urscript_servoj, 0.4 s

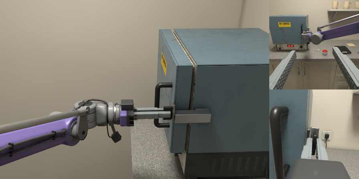R joints 27 11 105 -90 63 97, 403 -626 1210, 0 -100 0, -100 0 0, 8. L joints 18 -8 84 86 108 87, 345 55 1319, -1 -100 -7, -100 0 9, 80. Torso joints 294. Camera -315 -499 1647, 89 -4 -45, -4 -100 0
servoj([0.4659, 0.1891, 1.8255, -1.5705, 1.1044, 1.6985]) # right
rq_move(230) # right
servoj([0.3190, -0.1370, 1.4611, 1.4966, 1.8899, 1.5125]) # left
rq_move(0) # left
set_torso([0.294])

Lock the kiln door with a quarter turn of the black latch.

servoj([0.4633, 0.1965, 1.8239, -1.5721, 1.1072, 1.5242]) # right
rq_move(233) # right
